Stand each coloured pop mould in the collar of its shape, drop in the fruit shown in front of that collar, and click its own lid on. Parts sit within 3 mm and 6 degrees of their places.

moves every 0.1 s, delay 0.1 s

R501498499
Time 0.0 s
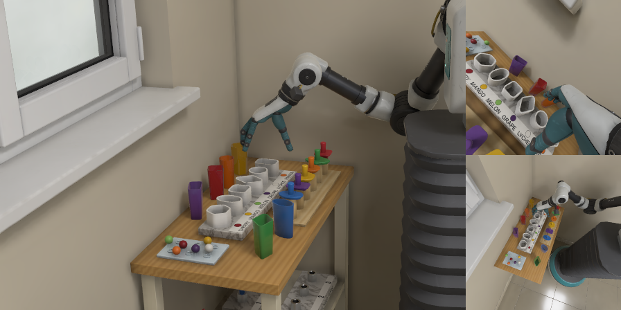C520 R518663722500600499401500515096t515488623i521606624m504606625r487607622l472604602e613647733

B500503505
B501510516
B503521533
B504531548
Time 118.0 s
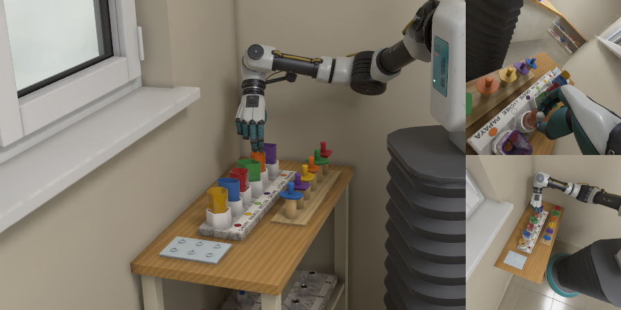C520 R512666734500600500487500401015t515532624i523563625m507561625r490541560l479541554e587619733

Rt500504499
R500499498
R500499498500500501500
hold
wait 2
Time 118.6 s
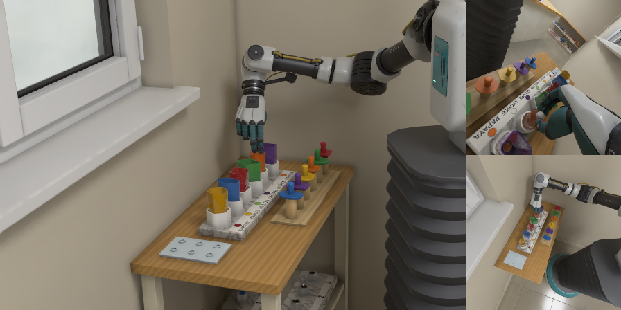C520 R512667734500600500487500401015t515532624i523563625m507561625r490541560l479541554e587619733

R500498499
R499498499
R499498499
hold
hold
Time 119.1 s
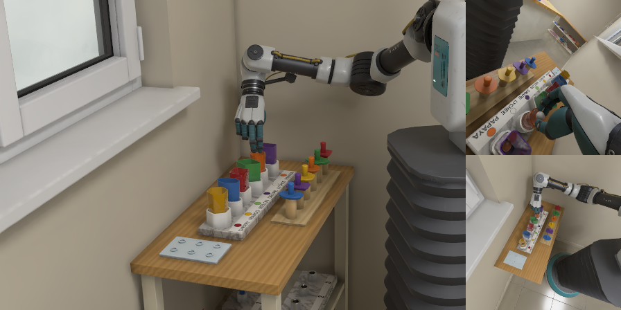C520 R511666734500600500487500401015t515532624i523563625m507561625r490541560l479541554e586619733

hold
R501497499t500502500m500499500
Rt499500500m500499500
R501496499t500498500i500502500m500502500
R501495499t500496500i500505500m500504500
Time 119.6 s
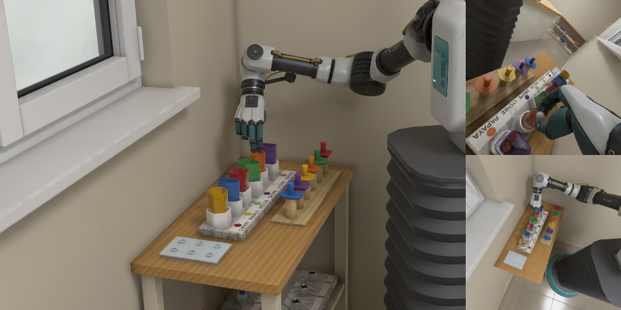C520 R511666734500600500487500401015t515532625i523563625m507561626r490541560l479541554e586619733

R501487497t500495500i500504500m500505500
R499479493i500501500m500506500r500500501l500500501
R494477480i500501501r500500502l500500502
R488481467r500499504
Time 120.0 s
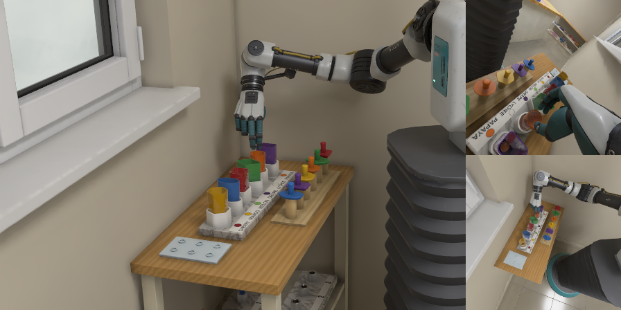C520 R511662733500600500487500401025t515527625i523567625m507566626r490541560l479541555e587617734

R487486464t500499500r500499504
R490490471i500501500l500500502
R495495484r500500502
hold
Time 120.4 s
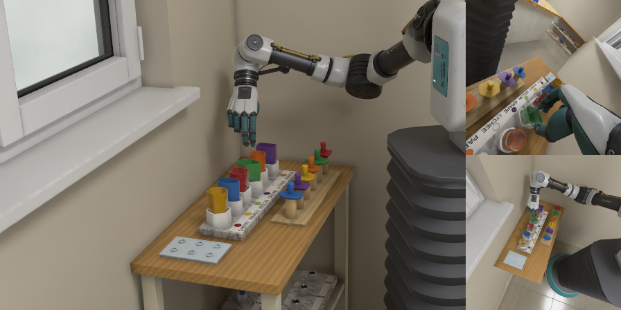C520 R506657721500600500487500401027t515526624i523567625m507568625r490540565l478541557e583620730

Rl500499501
hold
hold
Rl501499501 B498502495
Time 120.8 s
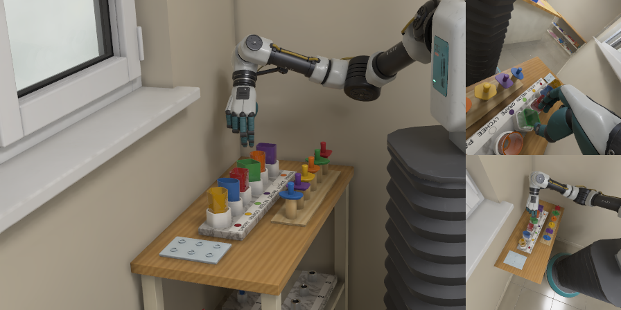C520 R506656720500600500487500401028t515526624i523568625m507568625r490540566l478540558e582621729

B491507481
B483515463
B476521448
B473524440
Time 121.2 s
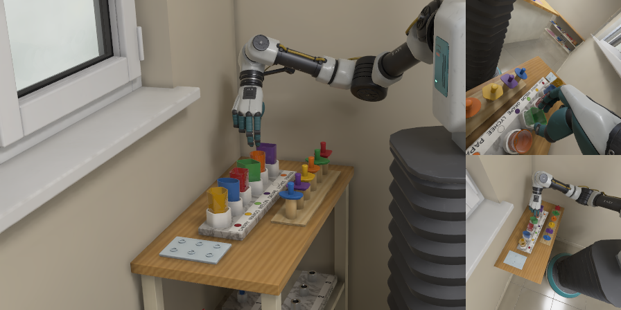C520 R513657724500600500482500402028t515526624i523568625m507569625r490540566l479539559e592621729

B473523441
B478519453
B487511472
hold
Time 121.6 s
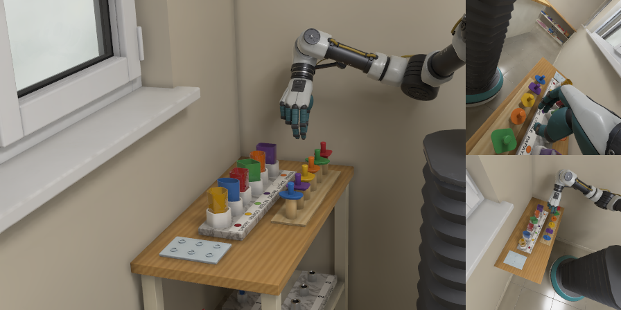C520 R544655729499600501467500406028t515526624i523568625m507568625r490540566l479539559e620621724

hold
hold
hold
hold
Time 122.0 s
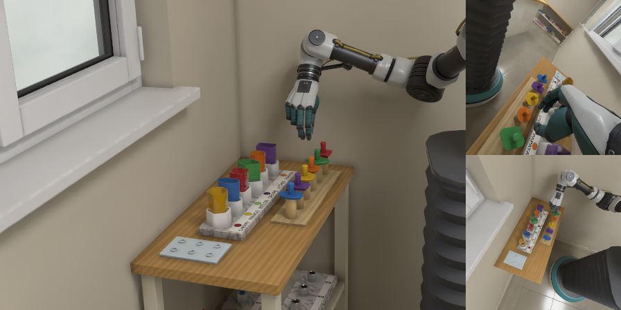C520 R545657731500600500465500406028t515526624i523568625m507568625r490540566l479539559e622621722

hold
hold
hold
hold
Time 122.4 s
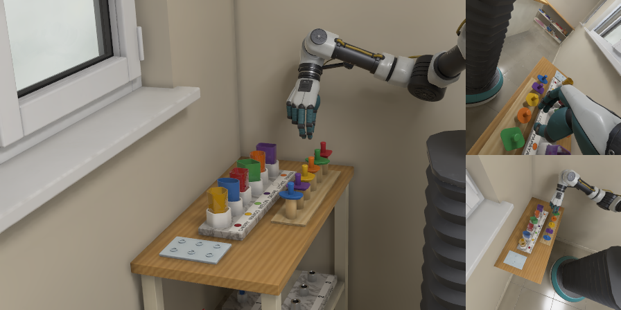C520 R546656730500600500465500406028t515526624i523568625m507568625r490540566l479539559e623621723

hold
hold
Rt500497500i500505501m499497498
Rt500486502i498517503m498485488
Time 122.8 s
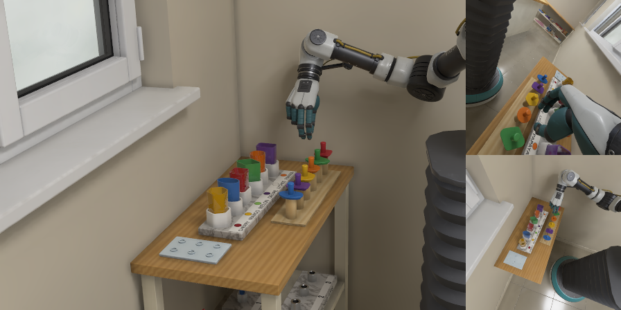C520 R546657731500600500465500406028t515526624i523568625m507568625r490540566l479539559e622621723

Rt500473501i496529501m499478471
Rt500467499i495530498m500481460
Rt500474497i494521496m501490467
Rm501497480
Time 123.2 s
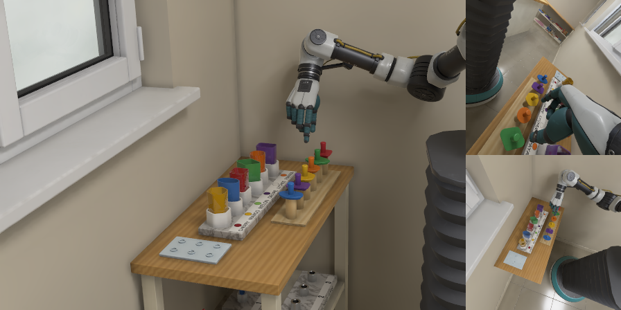C520 R546656730500600500465500406054t515502626i520595627m505547598r490540566l479539559e622621723

Ri497504498m500498492
Rm500499494
Rm500500496
hold
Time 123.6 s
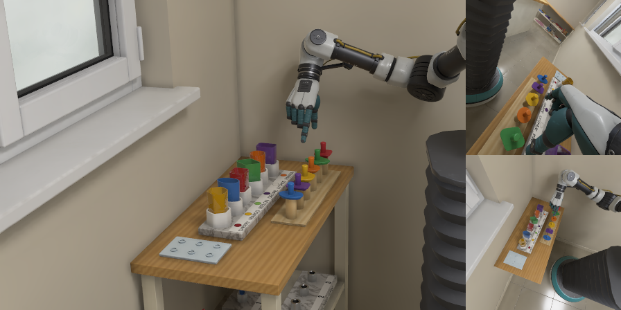C520 R546656731500600500465500406070t515488623i515602625m506543577r490540566l479539559e622621723

Ri500504499
hold
hold
hold
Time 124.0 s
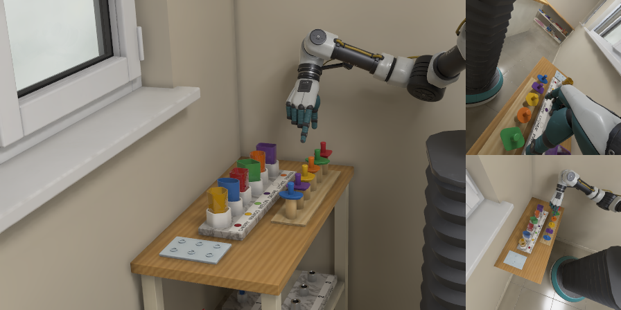C520 R546656731500600500465500406072t515488623i515605624m506544575r490540566l479539559e622621723

R498504487500505500500t501506502i500497501
R495510474500511500500t501517502i500489502
R493516461500516500500i500488501
R491516458500518500500t500512500i500486501
